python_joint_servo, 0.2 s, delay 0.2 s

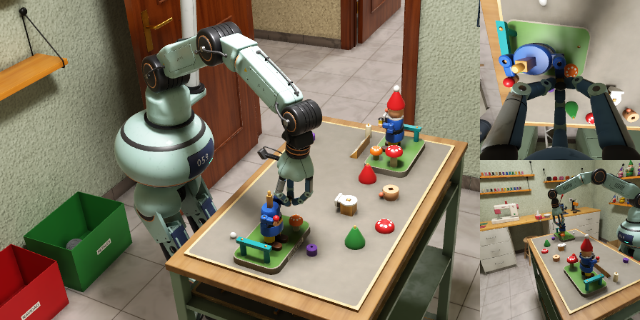R joints 24 51 56 -1 77 -89, 555 -269 150, -16 1 -99, 41 91 -6, 9, tips 0 -14 146, 13 7 146, -8 5 145. Torso joints 306. Base. Camera 1226 -1499 1126, -47 71 -52, 86 51 -9
arm.servo_j([0.426, 0.893, 0.970, -0.018, 1.342, -1.560])
arm.gripper.move(0.009)
arm.move_thumb(0.000, -0.014, 0.146)
arm.move_index(0.013, 0.007, 0.146)
arm.move_middle(-0.008, 0.005, 0.145)
torso.move(0.306)
base.move(0.000, 0.000, 0.000)

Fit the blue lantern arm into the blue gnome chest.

arm.servo_j([0.424, 0.996, 0.776, -0.036, 1.516, -1.439])
arm.gripper.move(0.005)
arm.move_thumb(0.000, -0.011, 0.145)
arm.move_index(0.010, 0.004, 0.145)
arm.move_middle(-0.007, 0.004, 0.145)
